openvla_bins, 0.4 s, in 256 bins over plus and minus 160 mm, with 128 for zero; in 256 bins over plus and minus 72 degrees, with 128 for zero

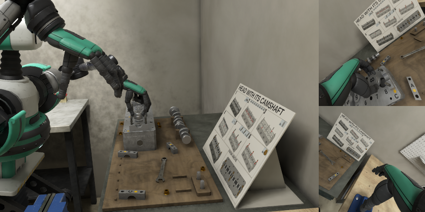R -146 -29 629, 5 97 26, 100 -7 5, 96, tips 15 -12 123, 21 106 124, 4 106 125, -13 107 122, -28 104 102. L -84 25 1197, 5 97 26, -100 7 -7, 28, tips 15 -24 124, 24 -65 125, 6 -68 126, -10 -43 56, -22 -42 51. Base. Camera 1341, -5 -97 -26

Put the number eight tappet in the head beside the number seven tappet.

128 128 128 128 128 128 255 128 128 128 128 128 128 128 128 128 128 128 128 128 128 128 129 145 133 128 128 128 34 128 128 128 128 128 128 128 128 128 128 128 128 128 128 128 128 128 128
